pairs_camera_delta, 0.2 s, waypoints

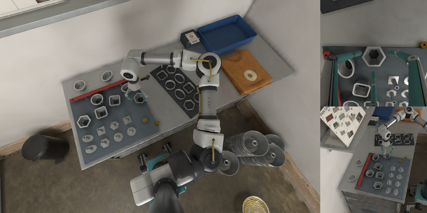R -143 -72 924, 1 36 93, -8 93 -36, 86, tips 0 -49 200, 43 25 199, -43 25 199. Base. Camera 914, 0 -36 -93

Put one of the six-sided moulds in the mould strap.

position x=+2 y=+9 z=+21 grip=+1 thumb thumb_x=+0 thumb_y=+0 thumb_z=+0 index index_x=+0 index_y=+0 index_z=+1 middle middle_x=+0 middle_y=+0 middle_z=+1
